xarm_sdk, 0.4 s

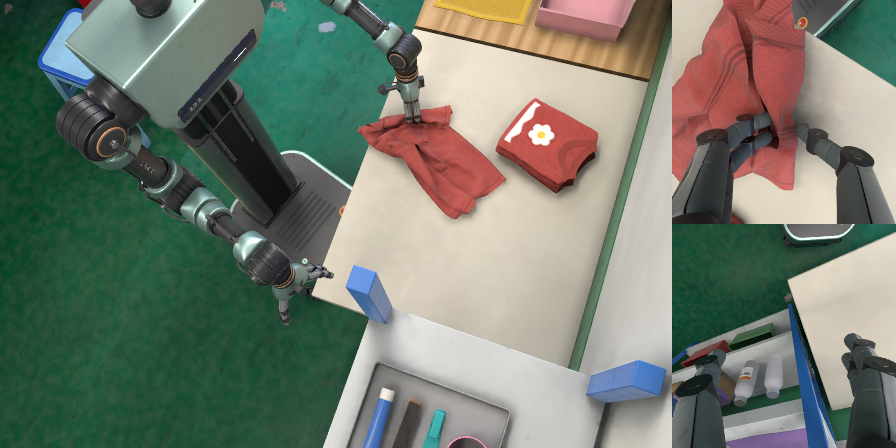R 450 -224 224, 18 0 -98, 0 100 0, 126, tips 0 -75 146, 12 74 147, -12 74 147. L 296 367 33, 18 -17 -97, -70 67 -24, 26, tips 0 22 146, 12 -21 147, -12 -21 147. Base. Camera 874 -245 1695, -31 13 -94, 76 63 -16
right.set_servo_cartesian([449.8, -223.6, 223.8, 179.9, 10.1, 180.0])
right.set_gripper_position(850)
right.move_thumb(0.0, -74.9, 145.6)
right.move_index(11.5, 73.6, 146.7)
right.move_middle(-11.5, 73.6, 146.7)
left.set_servo_cartesian([296.2, 367.0, 32.8, -165.9, -0.1, -133.7])
left.set_gripper_position(175)
left.move_thumb(0.0, 22.1, 145.6)
left.move_index(11.5, -20.9, 146.7)
left.move_middle(-11.5, -20.8, 146.7)
base.move(0.0, 0.0, 0.0)

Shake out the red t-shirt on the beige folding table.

right.set_servo_cartesian([450.0, -223.7, 223.9, 179.8, 10.1, 180.0])
left.set_servo_cartesian([291.5, 371.3, 35.4, -165.9, -0.1, -133.7])
left.set_gripper_position(115)
left.move_thumb(0.0, 17.0, 144.6)
left.move_index(11.5, -16.9, 146.2)
left.move_middle(-11.5, -17.3, 146.2)
base.move(0.0, -0.2, 0.0)
